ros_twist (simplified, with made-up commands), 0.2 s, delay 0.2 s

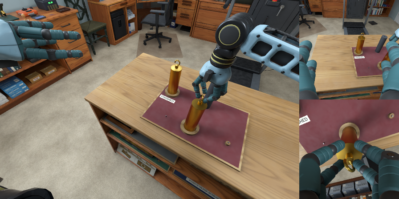R 499 -113 213, 0 0 -100, -65 -76 0, 13, tips 19 -14 131, 19 16 131, -19 14 131, -19 -15 131. L 403 286 421, 83 -47 -29, -47 -88 7, 112, tips 19 66 131, 19 -66 131, -19 -66 131, -19 66 131. Camera 130 17 562, 66 13 -74, 20 -98 0

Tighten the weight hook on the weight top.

right_twist: {linear: {x: 0.002, y: 0.000, z: 0.002}, angular: {x: -0.05, y: 0.00, z: -0.04}}
right_gripper: {position: 0.000}
right_thumb: {thumb_x: 0.000, thumb_y: 0.016, thumb_z: 0.000}
right_index: {index_x: 0.000, index_y: -0.015, index_z: 0.000}
right_middle: {middle_x: 0.000, middle_y: -0.015, middle_z: -0.003}
right_ring: {ring_x: 0.000, ring_y: -0.010, ring_z: -0.001}
left_twist: {linear: {x: 0.000, y: 0.000, z: 0.000}, angular: {x: 0.00, y: 0.00, z: 0.00}}
left_gripper: {position: 0.112}
left_thumb: {thumb_x: 0.000, thumb_y: 0.000, thumb_z: 0.000}
left_index: {index_x: 0.000, index_y: 0.000, index_z: 0.000}
left_middle: {middle_x: 0.000, middle_y: 0.000, middle_z: 0.000}
left_ring: {ring_x: 0.000, ring_y: 0.000, ring_z: 0.000}
